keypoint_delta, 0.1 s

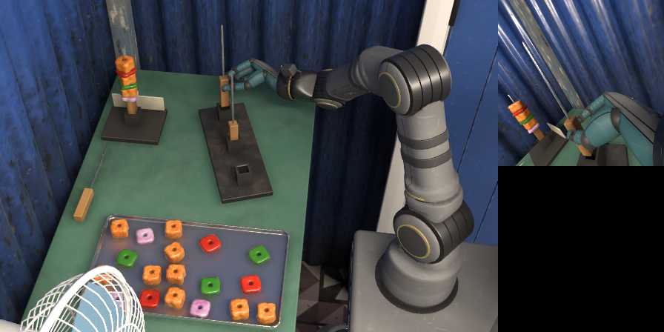R -47 928 1079, -94 28 -21, -22 0 98, 5, tips 14 26 104, 14 49 106, 5 38 53. Base. Camera 1814, 0 74 68, 100 0 0

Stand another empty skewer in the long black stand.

R499501500500502506502501496t502525489i505475487m500499501 B500500500
